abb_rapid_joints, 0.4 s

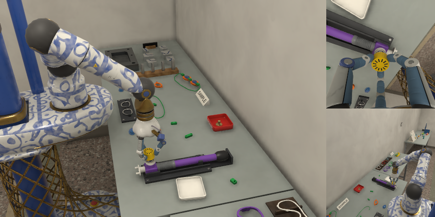R joints 104 53 61 121 -66 50 -166, 279 -315 94, 0 1 -100, -96 26 1, 35, tips 0 -26 146, 21 12 146, -22 13 146. Torso joints 558. Base. Camera 47 -1231 819, 26 82 -50, 94 -33 -5
MoveAbsJ [103.6,53.4,60.6,121.5,-65.8,49.9,-166.1], vmax, fine, tool0;
g_MoveTo 34.7;
Set_thumb [0.0,-25.7,146.1];
Set_index [21.4,12.3,145.7];
Set_middle [-22.2,13.0,145.9];
Set_torso [557.8];
Set_base [0.0,0.0,0.0];

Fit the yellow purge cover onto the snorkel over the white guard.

MoveAbsJ [102.7,54.9,58.8,120.3,-67.5,48.9,-165.9], vmax, fine, tool0;
g_MoveTo 20.0;
Set_thumb [0.0,-0.6,133.7];
Set_index [-8.4,-5.2,125.9];
Set_middle [7.4,-4.6,126.5];
Set_base [0.0,-0.1,0.0];
